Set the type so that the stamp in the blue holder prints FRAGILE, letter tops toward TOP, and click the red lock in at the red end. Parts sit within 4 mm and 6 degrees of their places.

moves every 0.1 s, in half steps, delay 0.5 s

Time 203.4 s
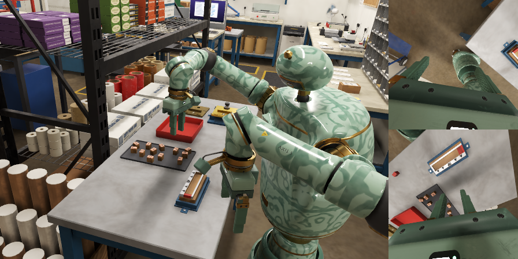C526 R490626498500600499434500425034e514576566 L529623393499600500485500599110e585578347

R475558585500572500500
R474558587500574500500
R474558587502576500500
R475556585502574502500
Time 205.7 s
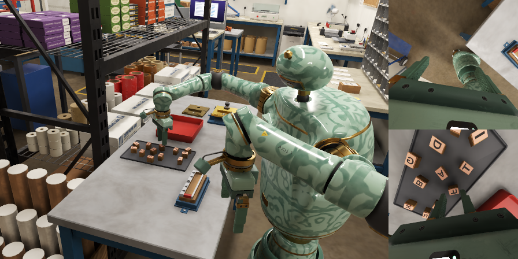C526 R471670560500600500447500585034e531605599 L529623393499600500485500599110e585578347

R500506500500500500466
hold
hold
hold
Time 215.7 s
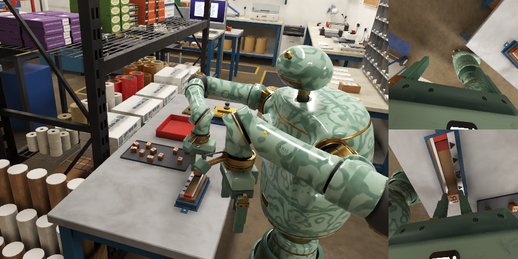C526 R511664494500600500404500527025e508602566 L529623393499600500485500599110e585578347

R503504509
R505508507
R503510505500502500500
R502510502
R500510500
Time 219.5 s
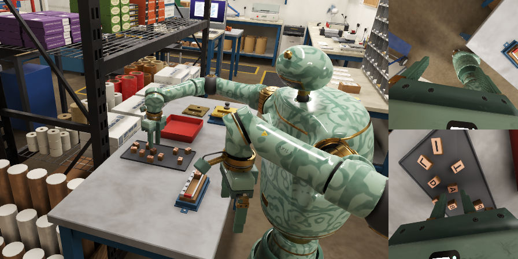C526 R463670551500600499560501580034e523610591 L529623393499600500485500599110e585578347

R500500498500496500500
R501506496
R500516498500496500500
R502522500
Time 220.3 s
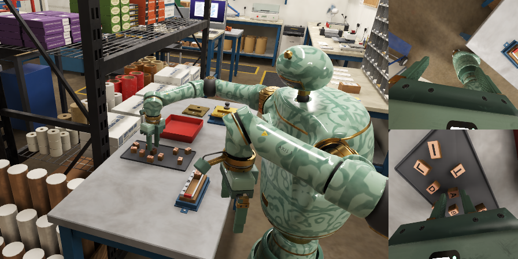C526 R462673550500600499559501581034e523611590 L529623393499600500485500599110e585578347

hold
R500496500
R500486500
R502470498
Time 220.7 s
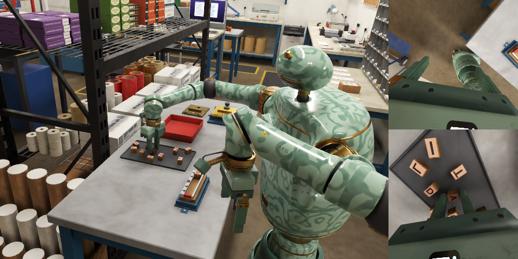C526 R462676551499600498558502581025e523613590 L529623393499600500485500599110e585578347

R509448491500492500500
R517432478500480500500
R535436457500460500500
R552452435500442498500
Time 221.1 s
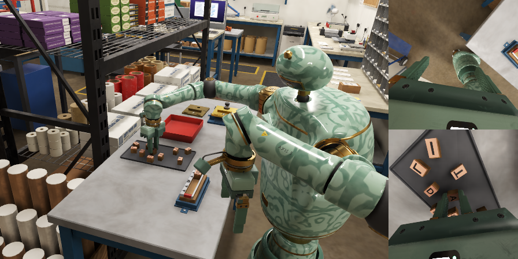C526 R462675550500600499558501581025e523612590 L529623393499600500485500599110e585578347

R562474423500432498500e490476488
R565490417500426498500
R568498415500424500500
R570500416498422500500
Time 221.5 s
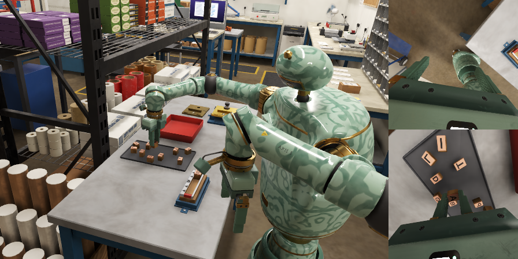C526 R466663545499600499544502590025e523607591 L529623393499600500485500599110e585578347

R570500416498424498500
R568498415500424498500
R568498415500424500500
R568500415498424500500
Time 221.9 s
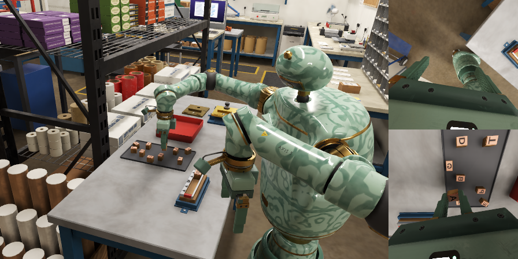C526 R480659528499600500491500600025e521603588 L529623393499600500485500599110e585579347

R567500417498424500500
R563500421498430500500
R550506435498444500500
R538514453498458500500
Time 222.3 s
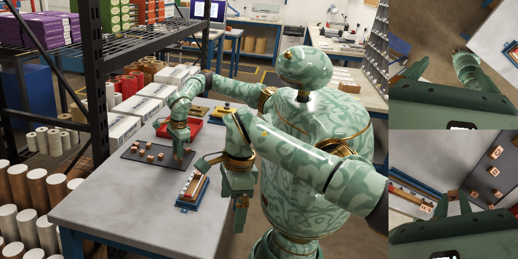C526 R493659512500600500444500583025e516602582 L529623393499600500485500599110e585578347

R520522477498478498500
R507526493
R500516500500500500500
hold
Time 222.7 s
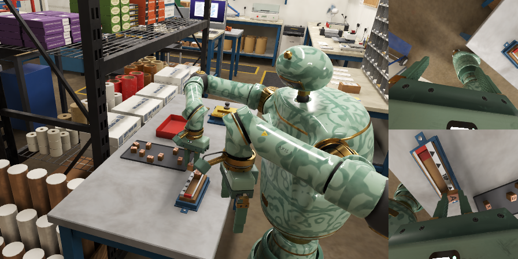C526 R508660493499600500407499537025e508600565 L529623392499600500485500599110e585578347

hold
R502500502
R501502504
R503504509
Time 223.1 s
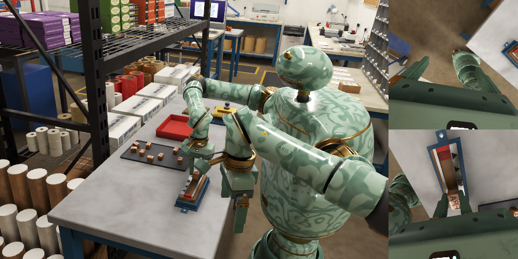C526 R510664490500600499404500528025e507602562 L529623393499600500485500599110e585579347

R503508507
R502510502
R502510500
R502510502
R502508502
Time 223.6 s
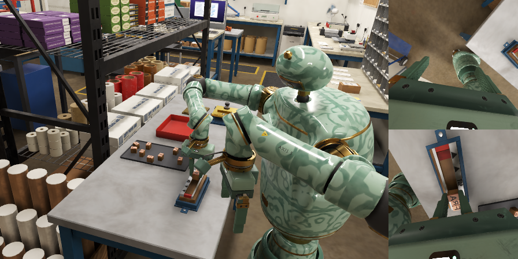C526 R510665490500600499404500528025e507602562 L529623393499600500485500599110e585579347

R501504504
R501502504
R502500502
hold
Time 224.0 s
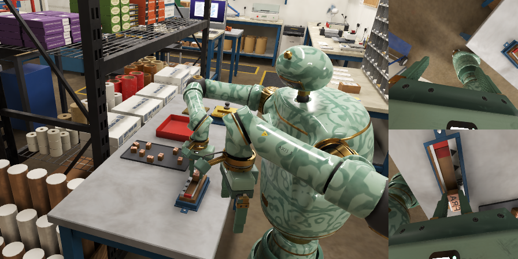C526 R511667491500600499404500528025e507604563 L529623393499600500485500599110e585579347

hold
R502500500500500500510
R502500500500500500509
hold
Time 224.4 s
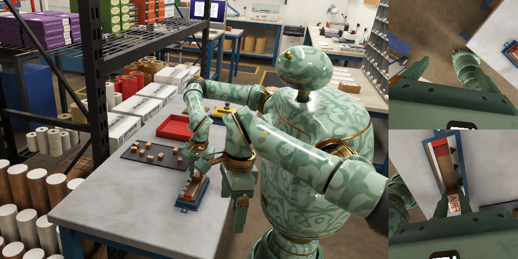C526 R511668491500600499404500528025e507604564 L529623392499600500485500599110e585579347

hold
R500494500
R500480500
R495470505
R479472521
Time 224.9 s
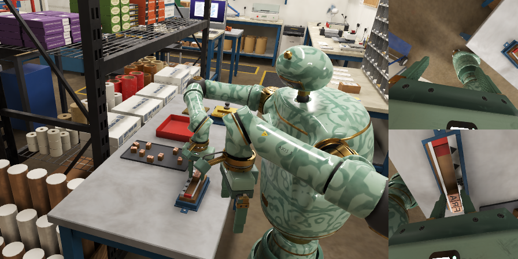C526 R511668492500600499404500528034e507605564 L529623393499600500485500599110e585579347

R455480540
R430490562
R412498575
R405500580
R402500582
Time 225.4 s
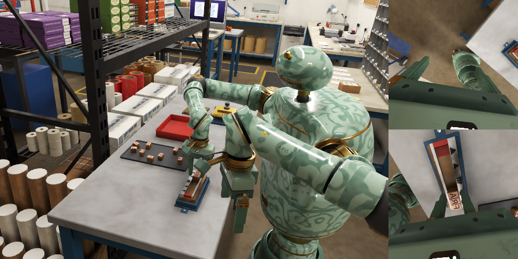C526 R510664492500600499404500528034e508601566 L529623392499600500485500599110e585579347

R402500584
R404504582
R411518577
R423532565
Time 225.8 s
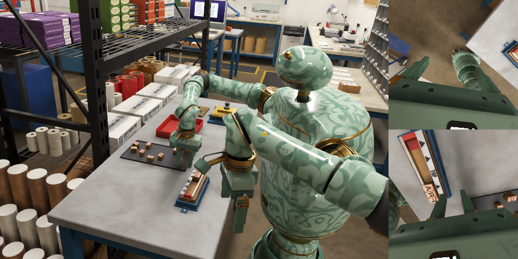C526 R496662504500600499404500528034e512600575 L529623393499600500485500599110e585579347

R442536550
R463532533502498502500
R481526515
R495516503
